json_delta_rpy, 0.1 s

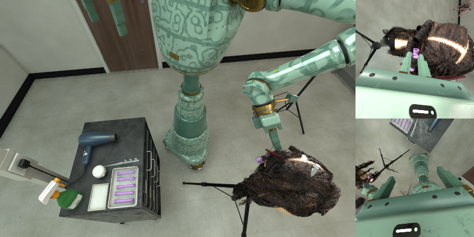R 410 29 1543, 0 0 -100, 0 -100 0, 110. L 237 534 1223, 24 69 -68, 76 30 57, 18. Camera 623 451 1744, -41 -39 -83, -64 76 -4

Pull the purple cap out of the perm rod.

{"left": {"position": {"x": 5.8, "y": -8.8, "z": -5.7}, "rotation": {"roll": 1.2, "pitch": -0.5, "yaw": 0.0}, "grip": 0.09}}
